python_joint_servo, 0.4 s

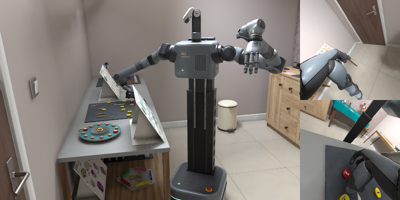R joints -61 45 40 73 98 -99 -151, -108 -617 33, 0 -1 -100, 13 99 -1, 25, tips 17 18 107, 27 75 109, 6 43 75, -13 40 67. L joints 13 75 24 127 77 -99 33, 477 374 451, 0 0 -100, -100 0 0, 96, tips 17 13 122, 29 -106 123, 6 -107 125, -18 -107 121. Torso joints 721. Base. Camera 1896 460 736, -87 -39 -30, -39 92 -5
right.servo_j([-1.056, 0.790, 0.702, 1.269, 1.708, -1.720, -2.627])
right.gripper.move(0.025)
right.move_thumb(0.017, 0.018, 0.107)
right.move_index(0.027, 0.075, 0.109)
right.move_middle(0.006, 0.043, 0.075)
right.move_ring(-0.013, 0.040, 0.067)
left.servo_j([0.233, 1.302, 0.423, 2.224, 1.337, -1.726, 0.583])
left.gripper.move(0.096)
left.move_thumb(0.017, 0.013, 0.122)
left.move_index(0.029, -0.106, 0.123)
left.move_middle(0.006, -0.107, 0.125)
left.move_ring(-0.018, -0.107, 0.121)
torso.move(0.721)
base.move(0.000, 0.000, 0.000)

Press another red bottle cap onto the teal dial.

right.servo_j([-1.006, 0.795, 0.667, 1.218, 1.687, -1.708, -2.642])
right.gripper.move(0.019)
right.move_thumb(0.018, 0.021, 0.107)
right.move_index(0.027, 0.072, 0.108)
